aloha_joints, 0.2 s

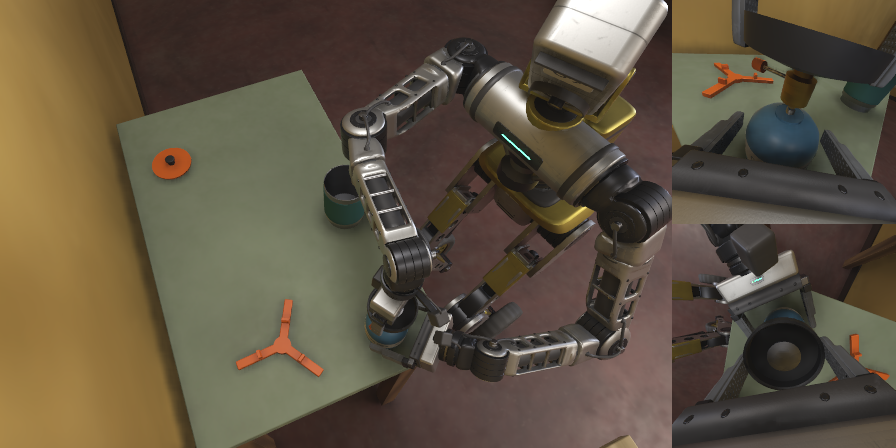R joints 92 -5 -80 65 -92 99 -40, 459 87 130, 0 0 -100, 94 34 0, 95. L joints 7 27 -13 111 -99 53 -50, 459 87 35, 46 -84 -28, -88 -48 0, 107. Torso joints 305. Base. Camera 711 265 961, -28 -41 -87, -82 57 0
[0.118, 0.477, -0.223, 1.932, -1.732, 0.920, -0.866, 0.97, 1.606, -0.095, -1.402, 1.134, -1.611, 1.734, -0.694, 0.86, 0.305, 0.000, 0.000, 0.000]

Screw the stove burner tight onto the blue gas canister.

[0.118, 0.477, -0.223, 1.932, -1.733, 0.919, -0.867, 0.71, 1.607, -0.095, -1.401, 1.134, -1.611, 1.734, -0.694, 0.77, 0.305, 0.000, 0.000, 0.000]
